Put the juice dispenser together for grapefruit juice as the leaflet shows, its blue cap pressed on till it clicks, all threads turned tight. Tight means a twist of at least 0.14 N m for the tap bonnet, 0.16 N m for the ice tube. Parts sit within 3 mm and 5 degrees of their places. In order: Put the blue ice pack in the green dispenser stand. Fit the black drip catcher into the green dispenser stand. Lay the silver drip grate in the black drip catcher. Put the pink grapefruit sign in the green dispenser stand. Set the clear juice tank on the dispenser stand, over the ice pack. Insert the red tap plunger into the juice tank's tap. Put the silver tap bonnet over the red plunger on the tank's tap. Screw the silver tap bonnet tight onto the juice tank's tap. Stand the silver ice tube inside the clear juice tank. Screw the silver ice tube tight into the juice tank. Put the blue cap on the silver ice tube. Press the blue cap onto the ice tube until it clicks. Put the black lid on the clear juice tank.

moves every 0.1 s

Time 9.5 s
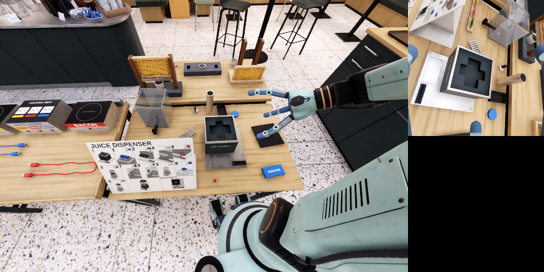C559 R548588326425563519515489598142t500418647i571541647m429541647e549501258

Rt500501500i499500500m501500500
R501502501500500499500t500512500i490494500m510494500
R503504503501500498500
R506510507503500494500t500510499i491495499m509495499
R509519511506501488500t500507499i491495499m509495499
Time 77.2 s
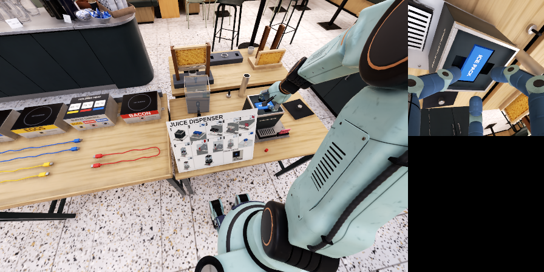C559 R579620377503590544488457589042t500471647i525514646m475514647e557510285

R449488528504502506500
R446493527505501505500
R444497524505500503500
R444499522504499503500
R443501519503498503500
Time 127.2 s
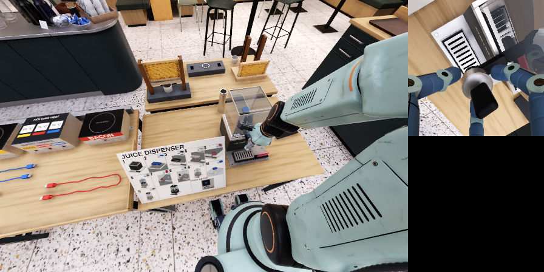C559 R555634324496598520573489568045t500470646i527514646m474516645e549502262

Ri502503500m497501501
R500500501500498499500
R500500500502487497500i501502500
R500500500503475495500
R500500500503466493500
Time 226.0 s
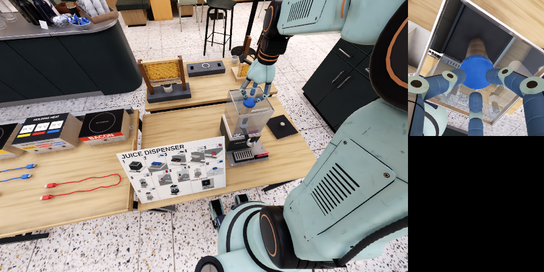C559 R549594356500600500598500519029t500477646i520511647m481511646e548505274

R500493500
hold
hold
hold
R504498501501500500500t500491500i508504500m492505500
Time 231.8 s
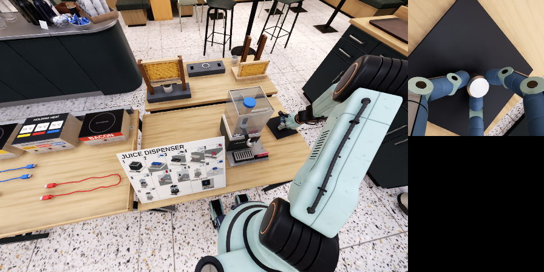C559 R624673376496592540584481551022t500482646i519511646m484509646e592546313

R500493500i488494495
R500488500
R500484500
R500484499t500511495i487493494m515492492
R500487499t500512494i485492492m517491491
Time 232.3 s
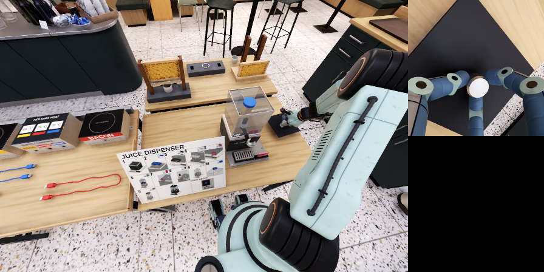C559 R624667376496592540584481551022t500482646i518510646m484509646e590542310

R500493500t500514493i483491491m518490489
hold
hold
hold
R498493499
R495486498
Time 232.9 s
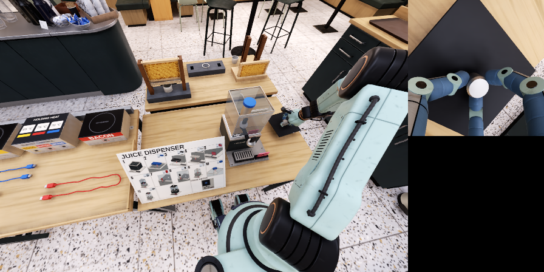C559 R624665376496592540584481551022t500482646i518510645m484509646e589540309

R491477497500501500500
R488468496500502500500
R484457495500503501500
R481451494499504501500
R479446493499505502500
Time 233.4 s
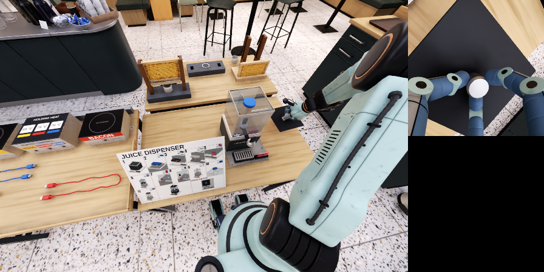C559 R617646373498592539586482548022t500482646i518510645m484509646e580526301

R478445493499505503500
R478445493499505503500
R479444493499506504500
R479443493498506506500
R478444494496506507500
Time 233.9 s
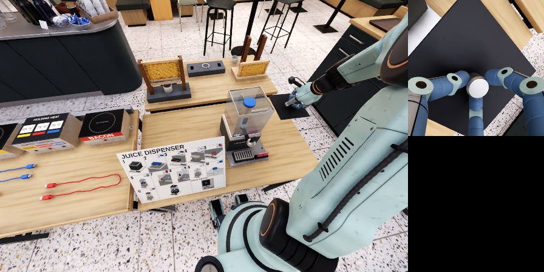C559 R605616369496592538592488538022t500483646i518510645m484509646e566511285

R477446494495506507500
R474447493495506506500
R468453491496505504500
R460459490498503501500
R453471489500500497500
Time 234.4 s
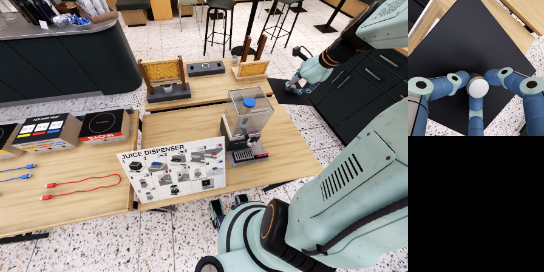C559 R589590365492594532596498529022t500483646i518510645m484509646e555504271

R446481487501498493500
R442489485502496492500
R442495485502494493500
R448501487501494495500
R454505489501495497500
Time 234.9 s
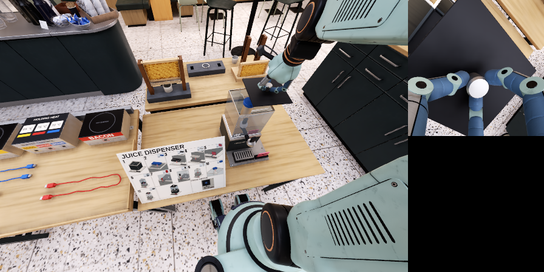C559 R560585358503594535592484536022t500483646i518510645m484509646e548500254

R468508493501496499500
R480510495500497500500
R490508498
R495506499i484492492m518489489
R498503500500500500500
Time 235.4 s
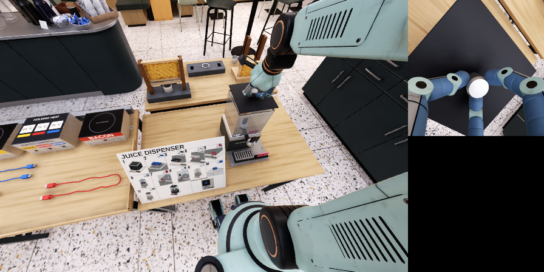C559 R549590355503593536590482540022t500483646i518510645m484509646e548500252

hold
hold
R501500500499500500500
R501501500499499500500
R500503500499499500500
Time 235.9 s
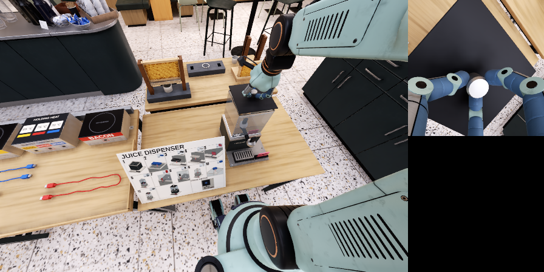C559 R549590356503594535590482540022t500482646i518510645m484509646e548500253

R500505500498499500500
R500506500
R500506501
R500505500
R500503499
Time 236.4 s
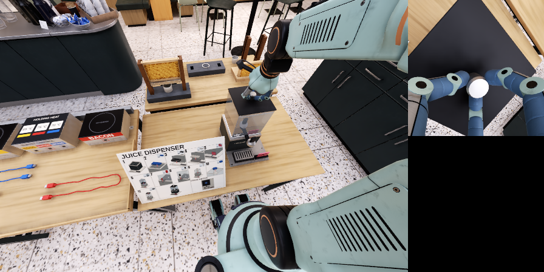C559 R549593356503594533589483541022t500482646i518510645m484509646e548500255

R500501499
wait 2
R500500500t500507497i492496497m509494496
Rt500500501i499500500m501500500
Rt500498500i502501500m498501500
Rt500496500i503502500m497502500
Rt500489500i509505500m491505500
Rt500489500i509505500m491506500
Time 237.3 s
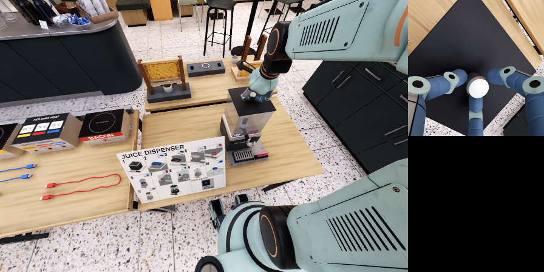C559 R549594356503594533589483541032t500477646i522513646m480511646e548500255

Ri505503500m493504500
hold
Rt500498501i499500501
Rt500498501
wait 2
R500495498
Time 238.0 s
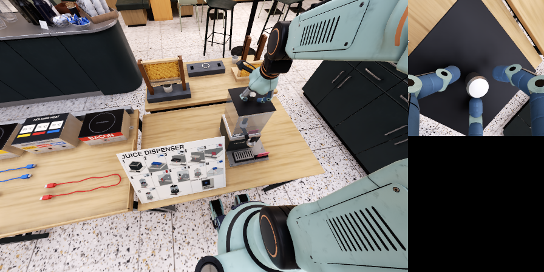C559 R549594356502594533589483541045t500470646i527516647m473515646e548500255

R500488495501500500500t500491501i505503500m495503501
R499479490505500501500t500487500i511506500m489506500
R499472485508499501500t500490500
R500466485511499502500
R501465488512500502500
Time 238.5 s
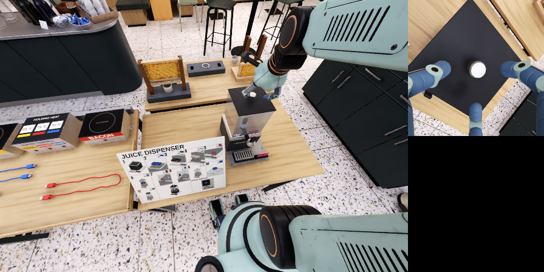C559 R549582350500590544589480540069t500457647i536521647m463521646e548500240

R502468492511500501500
R502474494509500501500
R501482498506500501500
R500491500503500501500
R500497501
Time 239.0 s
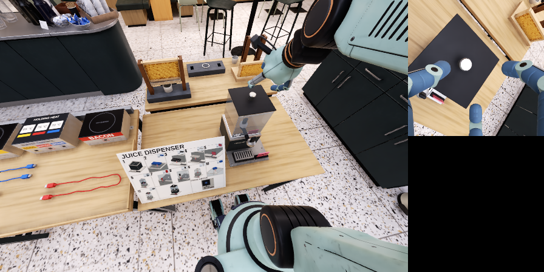C559 R549569348499583556590476537070t500457647i537522647m462521646e548501228

R500499501
hold
hold
hold
hold
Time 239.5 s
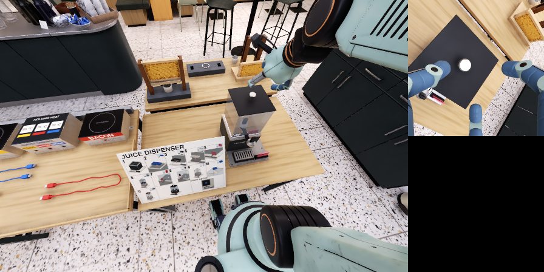C559 R549569348499583556590477537070t500457647i537522647m462521646e548501228

hold
hold
hold
hold
hold
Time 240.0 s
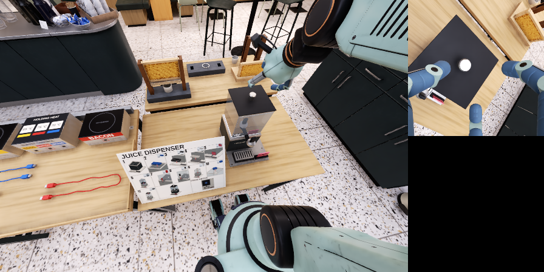C559 R549569348499583556590477537070t500457647i537522647m462521646e548501228

done
